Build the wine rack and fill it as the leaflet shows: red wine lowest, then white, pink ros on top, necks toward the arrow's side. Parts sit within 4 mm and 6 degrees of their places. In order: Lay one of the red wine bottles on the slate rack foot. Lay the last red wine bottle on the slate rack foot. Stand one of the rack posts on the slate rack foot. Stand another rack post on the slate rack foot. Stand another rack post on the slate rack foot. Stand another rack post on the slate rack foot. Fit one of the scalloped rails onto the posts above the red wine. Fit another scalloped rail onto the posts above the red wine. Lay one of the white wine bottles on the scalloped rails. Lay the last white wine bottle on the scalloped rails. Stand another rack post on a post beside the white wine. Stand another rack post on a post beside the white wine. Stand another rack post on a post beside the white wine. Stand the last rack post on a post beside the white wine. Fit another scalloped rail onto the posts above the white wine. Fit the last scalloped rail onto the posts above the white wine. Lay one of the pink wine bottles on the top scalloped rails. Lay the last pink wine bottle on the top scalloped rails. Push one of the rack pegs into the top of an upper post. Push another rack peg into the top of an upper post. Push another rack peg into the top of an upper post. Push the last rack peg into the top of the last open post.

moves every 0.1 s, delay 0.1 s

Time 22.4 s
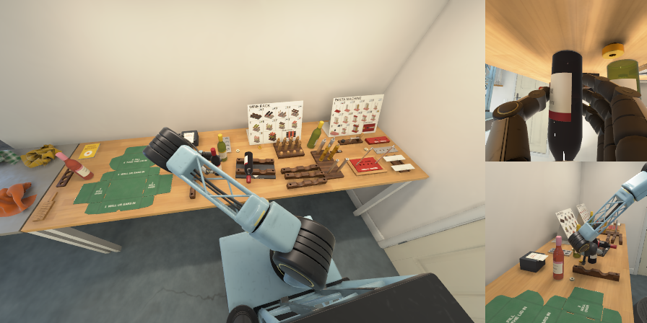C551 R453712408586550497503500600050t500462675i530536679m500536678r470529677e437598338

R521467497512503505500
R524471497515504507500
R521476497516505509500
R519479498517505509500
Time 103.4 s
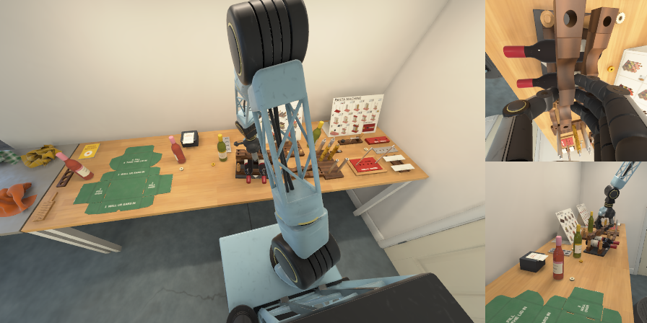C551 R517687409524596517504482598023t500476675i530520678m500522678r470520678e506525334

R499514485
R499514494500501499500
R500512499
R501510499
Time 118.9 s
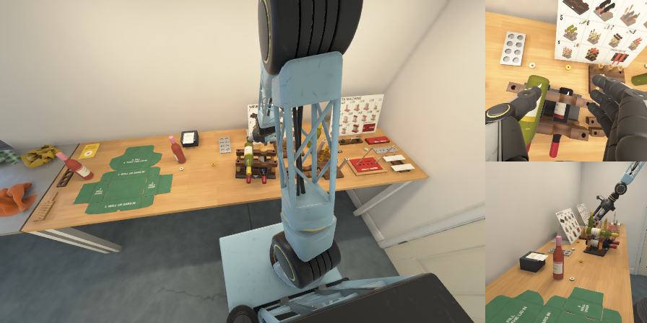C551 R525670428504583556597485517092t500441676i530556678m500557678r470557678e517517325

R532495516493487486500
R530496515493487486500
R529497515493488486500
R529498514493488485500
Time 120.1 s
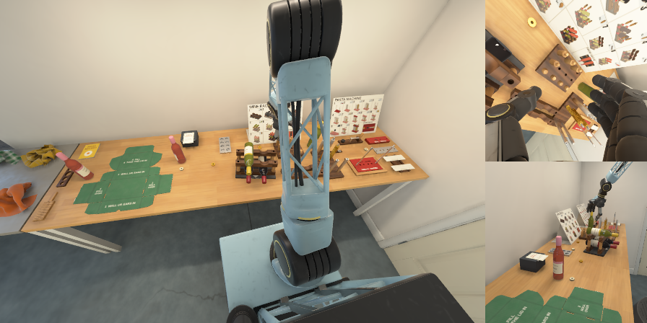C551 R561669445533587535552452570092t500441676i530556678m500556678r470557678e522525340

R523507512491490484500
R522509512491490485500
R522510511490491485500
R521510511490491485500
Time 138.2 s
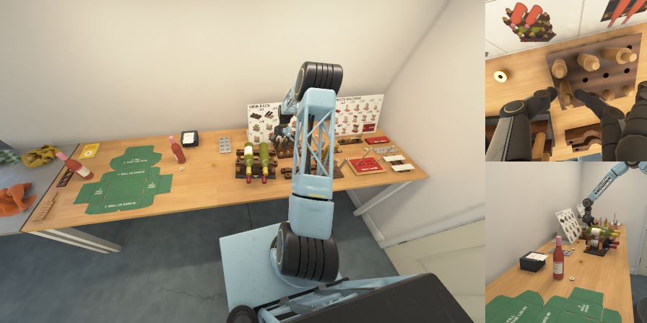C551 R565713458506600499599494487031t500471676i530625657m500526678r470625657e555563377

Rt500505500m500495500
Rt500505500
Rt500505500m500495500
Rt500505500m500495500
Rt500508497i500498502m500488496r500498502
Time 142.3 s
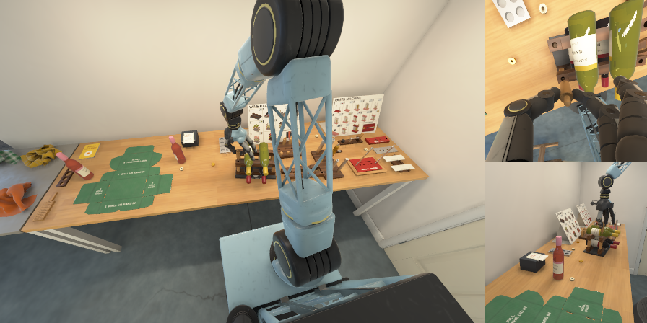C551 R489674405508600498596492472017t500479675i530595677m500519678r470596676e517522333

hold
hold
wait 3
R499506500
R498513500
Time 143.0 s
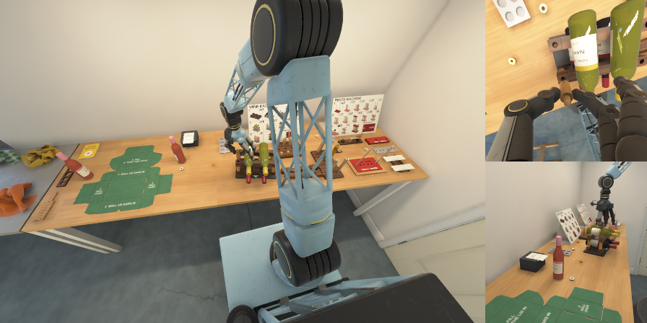C551 R489674405508600498596492472017t500479675i530595677m500519678r470596676e517522334

R499515500500500499500
R500512500e499505508
R500509500
R501507500
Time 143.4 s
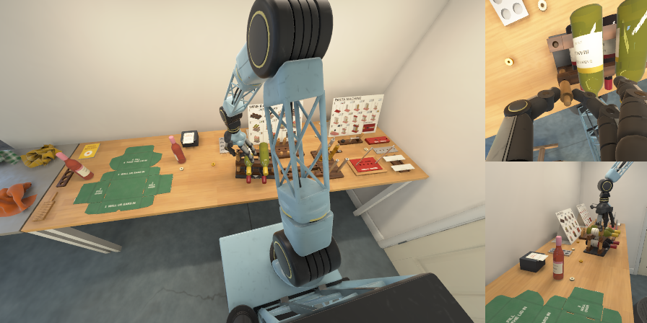C551 R488679405509600498596491472017t500479675i530595677m500519678r470596676e515524337

R500504500
hold
hold
hold
R500504500
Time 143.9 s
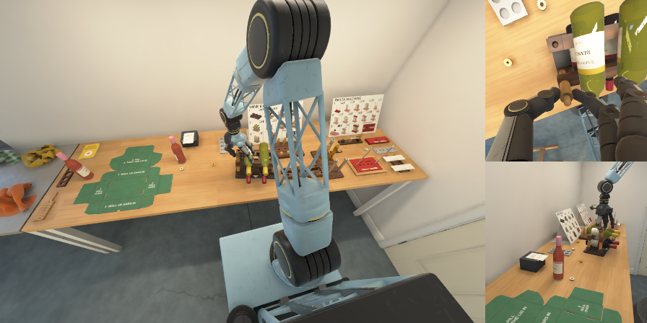C551 R488681405508600498596491472017t500479675i530595677m500519678r470596676e515525338

R500507499
R500509500
R500507500
hold
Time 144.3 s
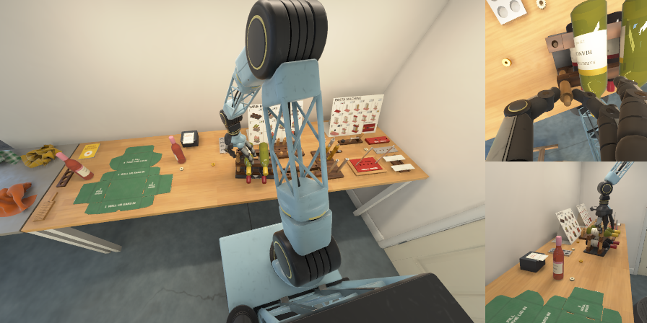C551 R488683405509600498596491472017t500479675i530595677m500519678r470596676e514526339

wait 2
R500501500t500508498m500486495
R500500500t500499500m500499500
Rm500501500
R500500499
Rt500499500
R500498500m500500499
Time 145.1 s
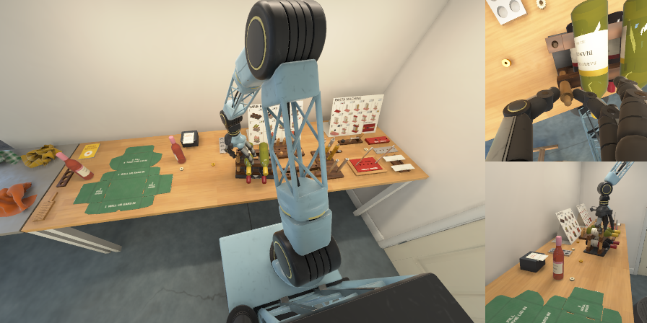C551 R488684405508600498596491472021t500477675i530595677m500522678r470596676e514526340

R500489500t500495500i500502499m500505500r500502499
R501477501t500491500i500516491m500508500r500514492
R507465506t500492500i500519489r500520488
R515462513500502500500t500496500i500519488m500504500r500520488
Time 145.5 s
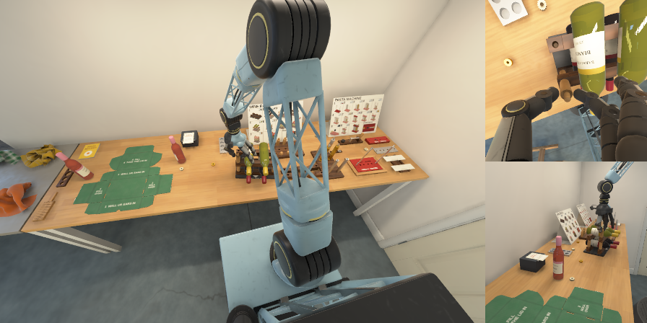C551 R488679405508600498596491472029t500473676i530598675m500525678r470599674e515524337

R527470525500504501500i500516489m500501500r500516489
R537483533500505501500i500512491r500510493
R542493539500505500500i500508493r500506495e518508517
R543498540500506500500r500504497
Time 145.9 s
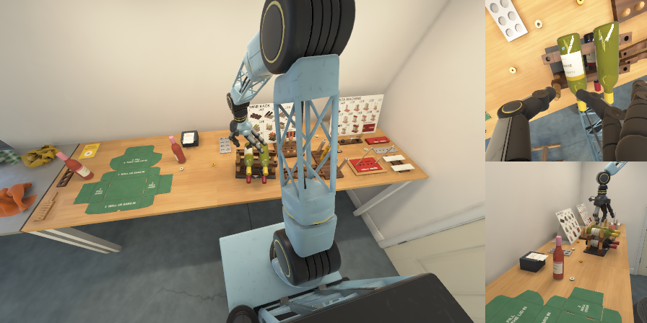C551 R498667414507600498594492468037t500469676i530621660m500529678r470621660e521521334

R543499539500507500500i500503497
R544500538500506500500i500503497
R543501539501506500500i500503497
R543502539501506501500i500503497
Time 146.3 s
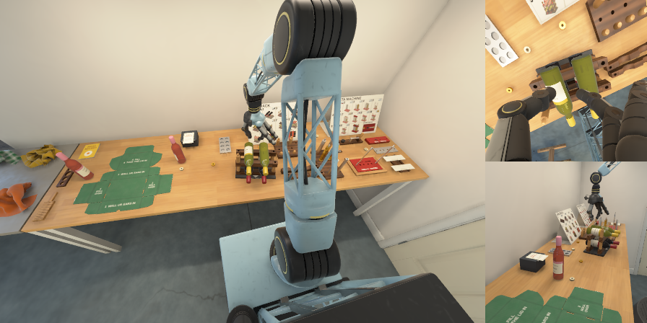C551 R516666430507600497591492460037t500469676i530621661m500529678r470624658e528526343

R543503538501506501500i500503497r500502498
R543505538501506500500i500503497e519520526
R542509538501506500500
R541513538501507500500i500503497
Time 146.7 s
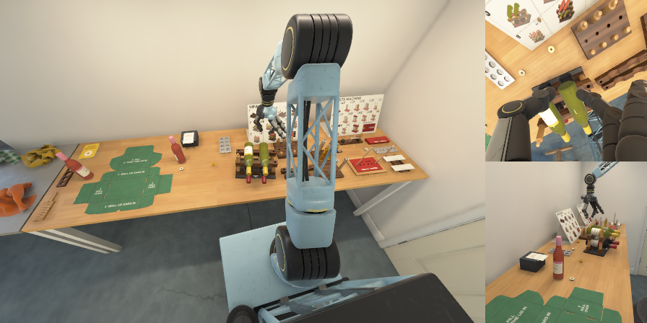C551 R533667446506600497588493452037t500469676i530618663m500529678r470623659e535533353

R540519537500507500500i500503497
R538523535500506500500
R537529533501506500500i500505496
R534532531502505500500
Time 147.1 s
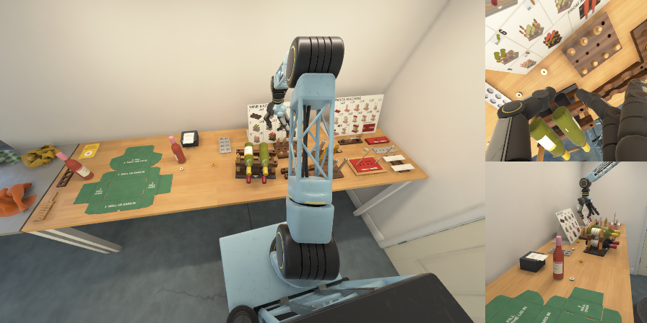C551 R550675461505600495583493444037t500469676i530616665m500529678r470623659e542546365

R526535523501503500500e516533523
R517535515501502500500i500505496
R509528507i500505496
R503519502
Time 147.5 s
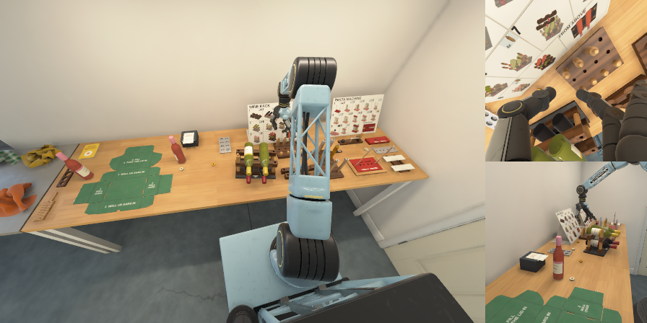C551 R561688471504600495580494440037t500469676i530621660m500529678r470623659e548560375

R500510499
hold
hold
hold
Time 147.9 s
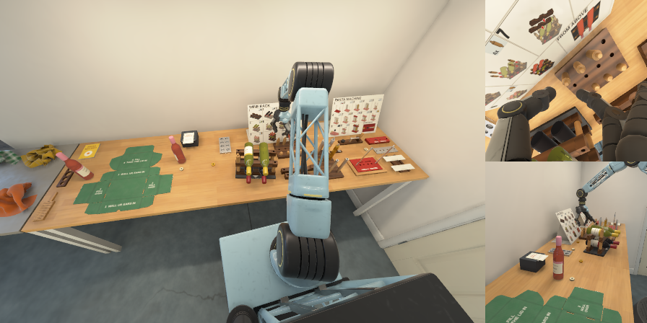C551 R562694472505600496579494439037t500469676i530625657m500529678r470623659e548563377

R499500500
hold
R499500500
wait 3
R500509499t500503500m500497500r500502498
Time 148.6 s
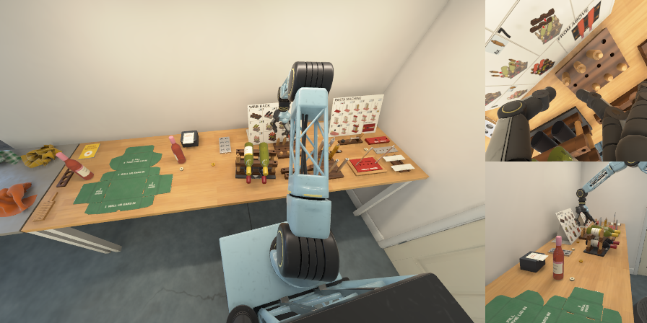C551 R562694472505600496579494439037t500469676i530625657m500529678r470623659e548563377

R501519498t500504499i500498501m500493498r500501499
R501529498t500501500i500499500m500499500r500502498
R502532498500499500500t500502500m500497500r500502498
R501530498t500507498i500497503m500490497r500499500
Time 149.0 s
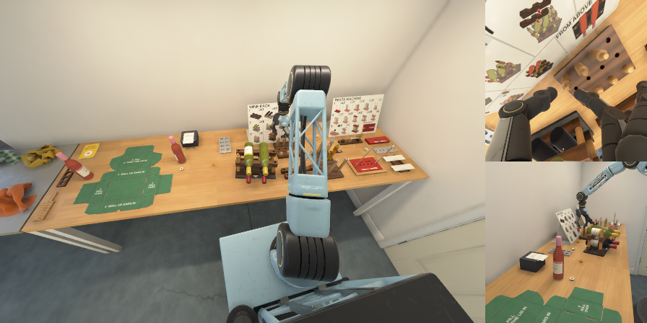C551 R562702471505600496579494440031t500471675i530623658m500525677r470622659e548566379

R501525499t500501500i500501499m500499500r500503497
R501519499t500499501m500503501r500505496
R501513499r500505496
R500507499t500498501i500502499r500505496
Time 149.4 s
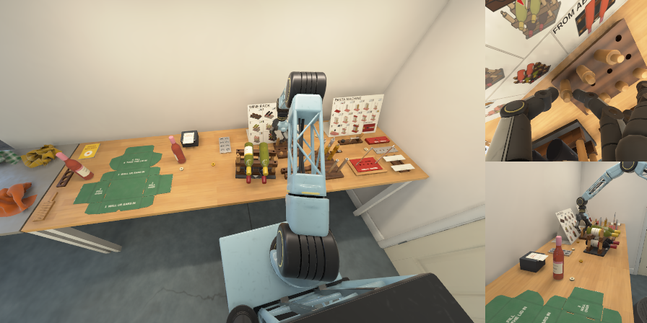C551 R563712471505600496580494440027t500473675i530623657m500524678r470622659e549572382

R500502500i500501500
Rr500501499
hold
hold
hold
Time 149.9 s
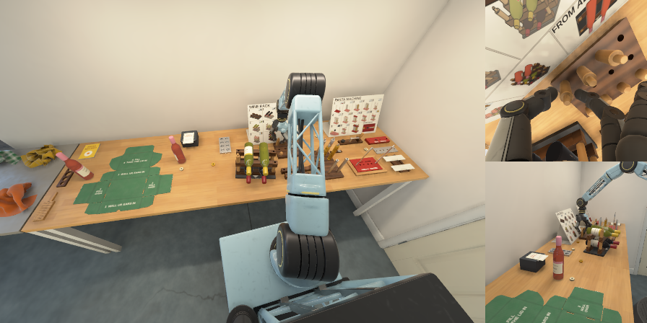C551 R563713471505600496580494440030t500472676i530625657m500526678r470625657e549573383

hold
hold
R501499499
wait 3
Rt500504500m500496500
Rt500505500m500495500
Rt500505500m500495500
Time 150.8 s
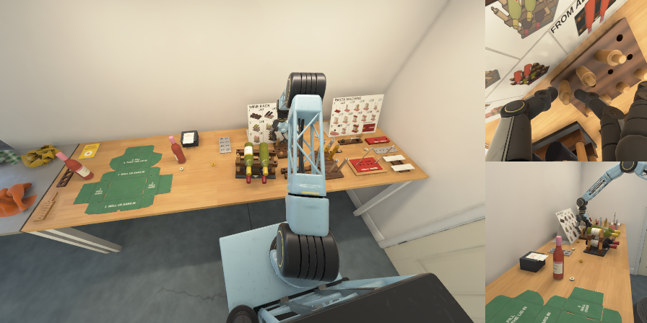C551 R563713470505600496580494440028t500473676i530625657m500525678r470625657e549573382

Rt500505500m500495500
Rt500505499m500493498r500499501
Rt500514495i500497503m500478491r500496504
Rt500522490i500493506m500466483r500493506
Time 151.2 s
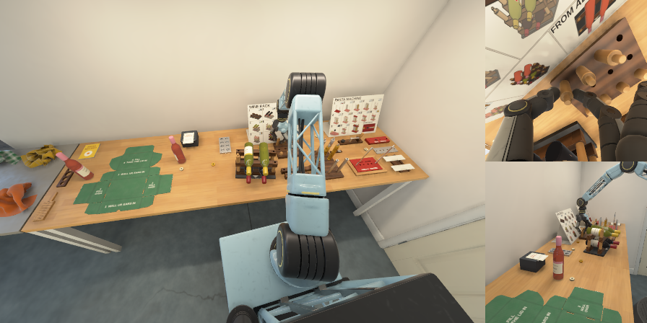C551 R563713470505600496580494440020t500477676i530625657m500521678r470625657e549573382

Rt500521491i500492507m500469485r500491507
R500500500i500492506m500471486r500490508
Rt500519492i500492506m500471487r500493505
Ri500492506m500472487r500496502
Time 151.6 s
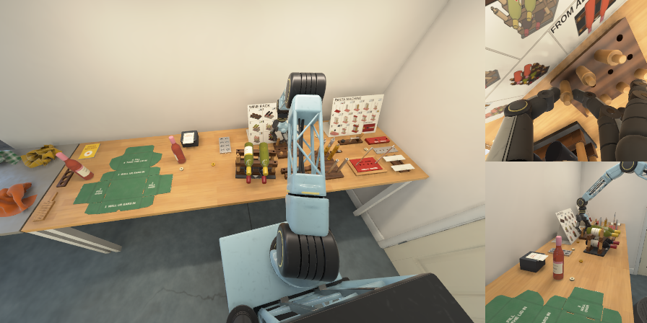C551 R563713470505600496580494440017t500478675i530616665m500519677r470611668e549573383

Ri500492505m500472488r500498501
Rt500518493i500493505r500496503
R500495500i500496502m500473488r500493504e503497498
R500486500i500496502r500495503e503492495
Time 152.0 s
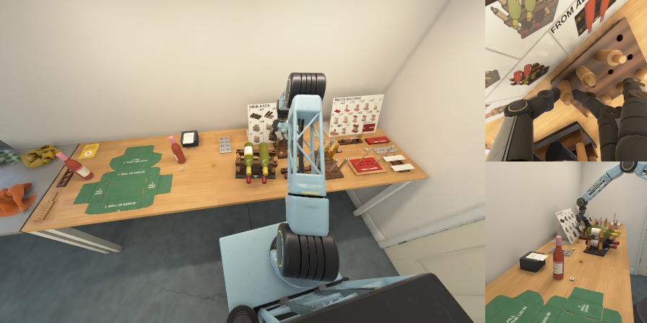C551 R563713470505600496580494440018t500478675i530607671m500519677r470608670e549573383

R497474498i500499501r500499500e500484492
R491465495500499500500i500496502r500498501
R483458491500496500500
R476455486500493500500i500502499r500496502
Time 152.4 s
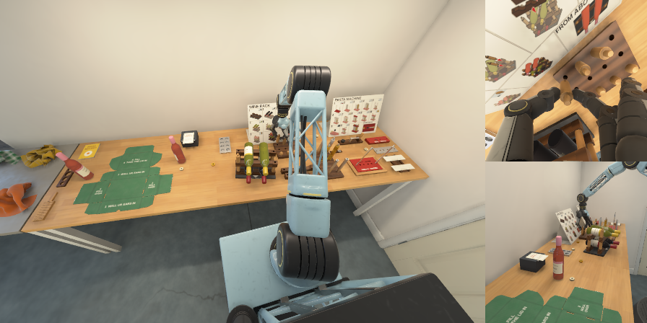C551 R561702469505600497580494441018t500478675i530604673m500519677r470603673e549566379

R471453483500491500500
R469452482499490500500
R469453482499489500500r500497501e489466474
R468455482499489500500e490468473
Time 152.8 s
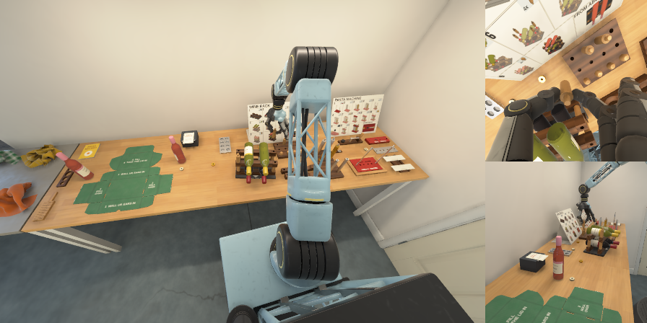C551 R549682463505600498587494452018t500478675i530605672m500519677r470600674e543551369

R466458480499489500500e489470473
R462461478499490500500r500497501e487472473
R458467476499490499500e486475473
R456473474499489499500
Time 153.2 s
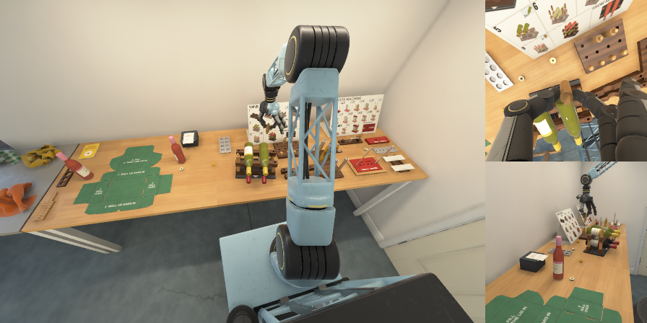C551 R534666454506600498594494466018t500478675i530606672m500519677r470596676e538538358

R453481473499489500500
R451488472499489500500
R450496471499490500500
R450500471500490500500
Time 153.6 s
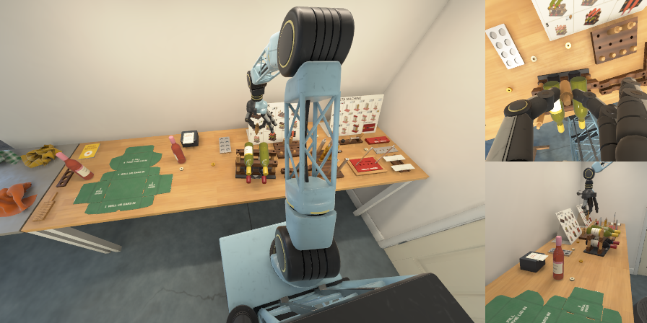C551 R515658443507600499598493481018t500478675i530606672m500519677r470595676e531530348

R450505471500490500500
R451510471499490500500
R459519476499492500500e486501499
R472528484e490506507
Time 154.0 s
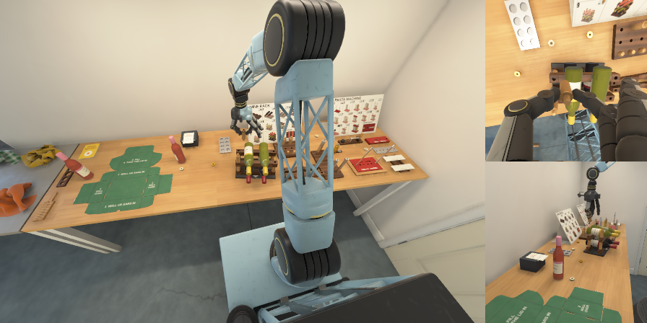C551 R495661431508600500600492495018t500478675i530606672m500519677r470595676e523526342

R486530491
R495526496
R499516499500499500500
hold
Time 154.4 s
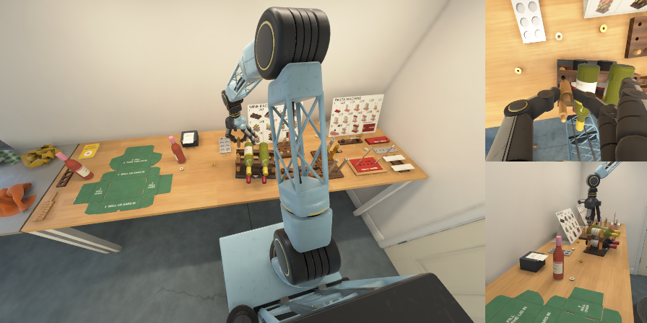C551 R489673427508600500600492497018t500478675i530606672m500519677r470595676e520529346

hold
hold
hold
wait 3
R500507501
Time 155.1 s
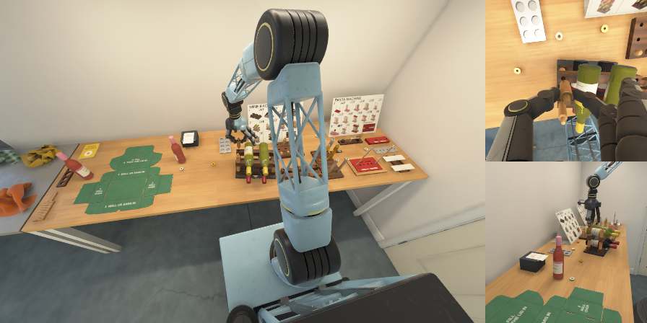C551 R489673427508600500600492498018t500478675i530606672m500519677r470595676e519530346

R499513501500500501500
R499515500
R500511500
R500509499
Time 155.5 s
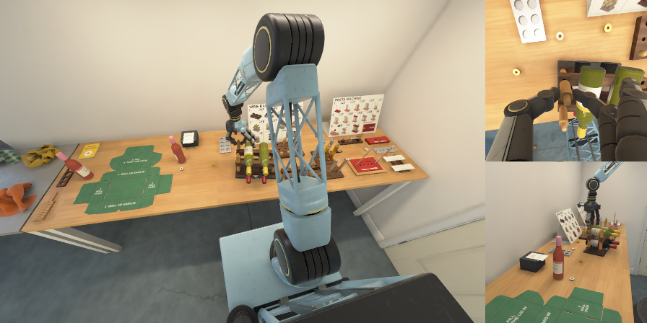C551 R489678428507600500600493498018t500478675i530606672m500519677r470595676e519532348

R500507500
R500504500
hold
hold
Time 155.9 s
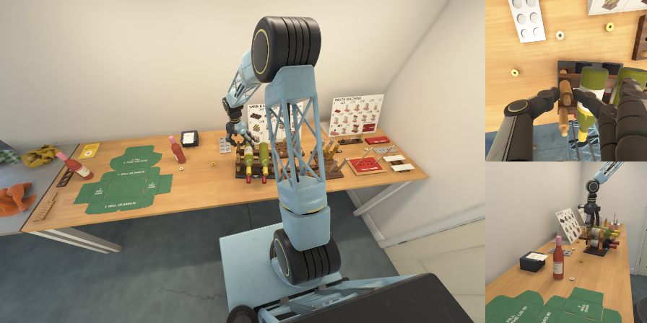C551 R489681428507600500600493498018t500478675i530606672m500519677r470595676e518533350

hold
hold
R500504500
R500507500
R500508500
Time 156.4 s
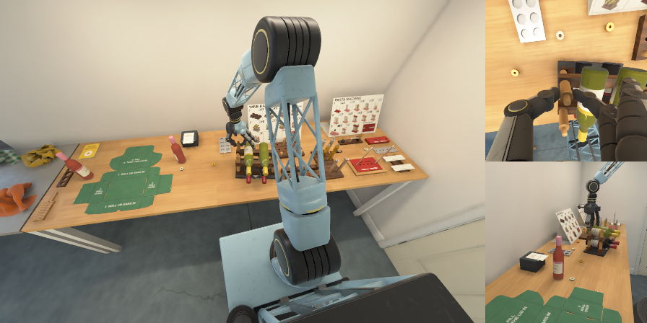C551 R489681428507600500600493498018t500478675i530606672m500519677r470595676e518533350

R501506500
R501504500
hold
hold
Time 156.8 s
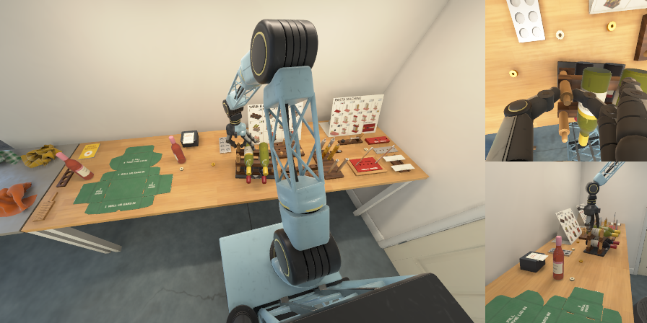C551 R489683428507600500600493498018t500478675i530606672m500519677r470595676e517534351

Rt500514495i500501499m500480492
R500500500t500505499i500501500m500493498
Rt500499500m500500501
Rm500501500
Rt500499500
R500499500t500499500m500500499
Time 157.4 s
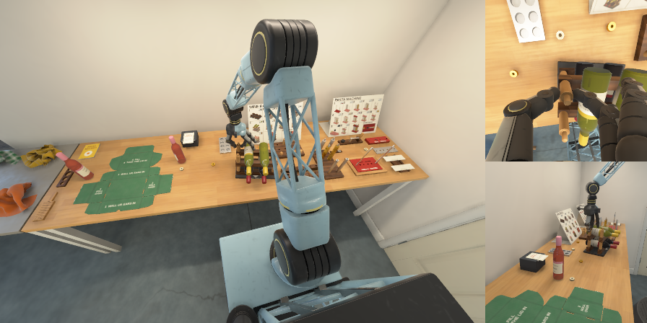C551 R489683428507600500600493498021t500477676i530606671m500521678r470595676e517534351

R500490500t500497499m500502499
R502478500t500493500i500505497m500507500r500510495
R508465504500502500500t500492500i500512492m500507500r500519489e512486486
R517461509500504500500t500495500i500512491r500520488
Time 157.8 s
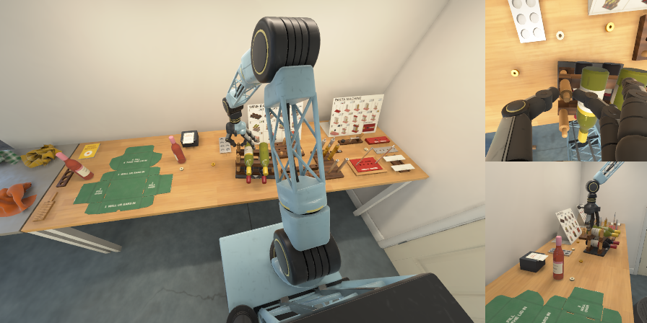C551 R489680428507600500600493498026t500474675i530608670m500524677r470596675e518533349

R531470517500507500500i500507494m500502500r500519487
R543482523500511501500i500505496r500513490
R549493527500514501500i500505496r500509493
R552497529500515500500i500506495
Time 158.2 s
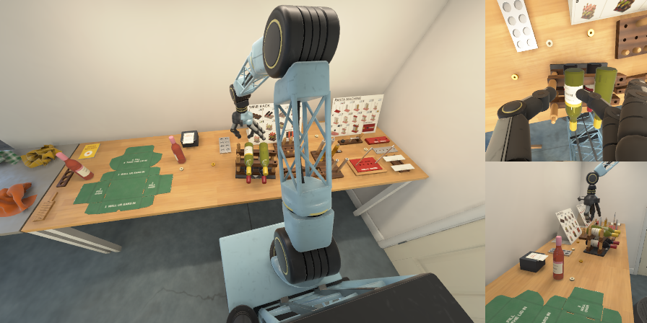C551 R500667434507600500599493488036t500469676i530615665m500529678r470619661e525529346

R550499527500515500500i500505496e518510515
R550500527500515500500i500505496r500501499e520511515
R551501527500516500500
R551503527500515500500i500504496
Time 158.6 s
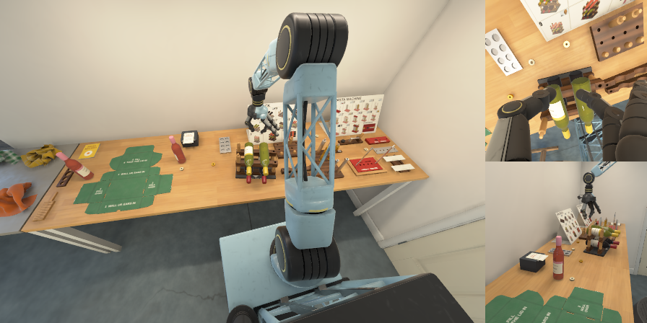C551 R521666445506600498594494467036t500469675i530621660m500529678r470624657e532533352

R550506528501515500500
R550509527501515500500
R550513526501515500500i500504496
R547517526500515500500i500503497e519525523
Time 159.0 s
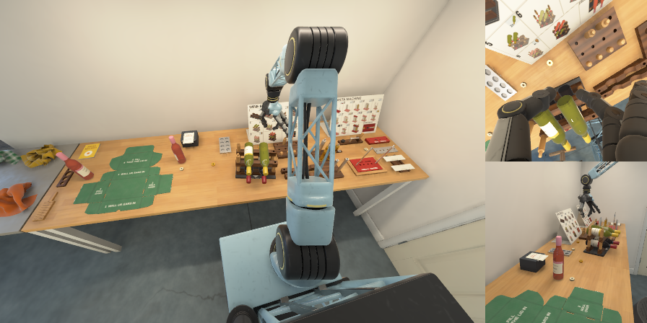C551 R542668456505600497585494447036t500469675i530621660m500529678r470625657e539540360

R546523525500515499500e520529524
R544529524501515499500
R541533522501514500500i500503497
R538533520501513500500
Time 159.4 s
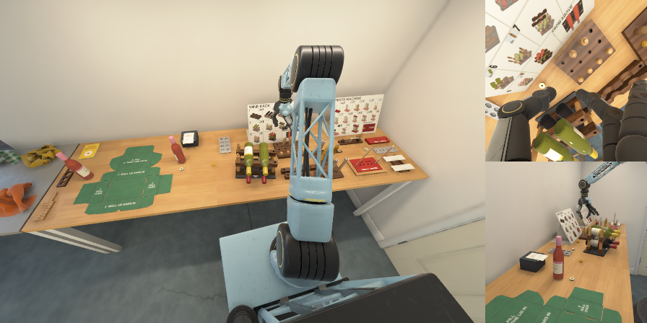C551 R561677467504600495571494430036t500469675i530620661m500529678r470625657e547552370

R530535516500509500500
R520534510i500503497
R510528504501501499500
R504519501i500503497
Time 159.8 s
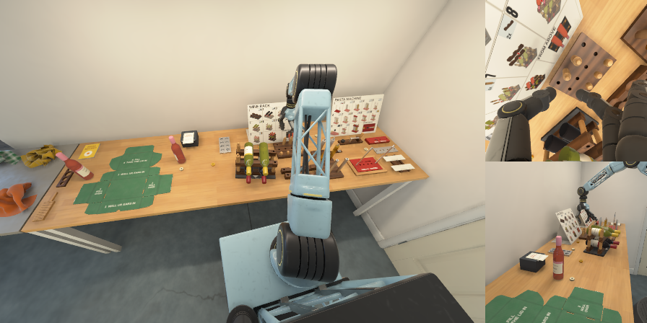C551 R573692473503600494561494421036t500469675i530619662m500529678r470625657e553566378

R500509499i500503497
Ri500503497
R500500500
R500500500
